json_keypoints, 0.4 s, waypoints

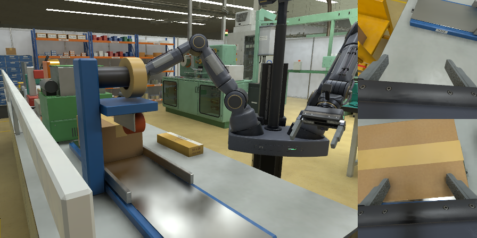R 270 -752 198, 46 -44 -77, -69 -72 0, 109. L 569 27 194, 65 -44 -62, -57 -82 0, 110. Camera 1423 -225 431, -96 -19 -21, -19 98 0
{"right": {"points": [214.4, -699.3, 290.4, 314.6, -705.9, 198.3, 225.3, -799.0, 198.2]}, "left": {"points": [491.3, 80.3, 268.2, 532.5, -26.3, 193.8, 605.9, 80.4, 194.2]}}

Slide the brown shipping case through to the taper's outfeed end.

{"right": {"points": [167.5, -744.3, 272.4, 265.5, -752.2, 177.8, 172.1, -842.6, 177.9]}, "left": {"points": [491.1, 79.4, 267.9, 532.3, -27.6, 194.1, 605.8, 79.1, 194.1]}}
